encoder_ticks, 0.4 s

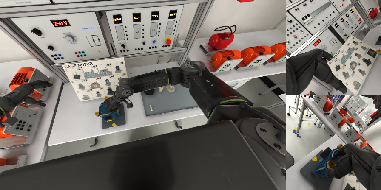R joints 69 17 -98 103 74 -44 -12, 358 105 178, 0 0 -100, -12 99 0, 19, tips 12 17 104, 13 60 105, 5 36 62, -9 34 54, -18 33 48. L joints -27 51 39 123 84 -54 -22, 429 382 337, 38 -18 -91, -82 38 -42, 81, tips 13 10 103, 18 -89 104, 3 -90 105, -11 -90 102, -24 -88 86. Torso joints 798. Base. Camera 118 -12 721, 49 -10 -86, -20 -98 0
2828,2247,929,3218,2888,1544,1913,19,12,17,104,13,60,105,5,36,62,-9,34,54,-18,33,48,1745,2632,2494,3446,3004,1435,1797,81,13,10,103,18,-89,104,3,-90,105,-11,-90,102,-24,-88,86,798,0,0,2048

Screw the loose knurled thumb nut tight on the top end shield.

2849,2250,944,3235,2904,1525,1923,22,12,16,104,12,65,105,5,36,62,-9,34,55,-18,33,49,1745,2631,2494,3447,3004,1435,1797,81,13,10,103,18,-89,104,3,-89,105,-11,-90,102,-24,-88,86,798,0,0,2048
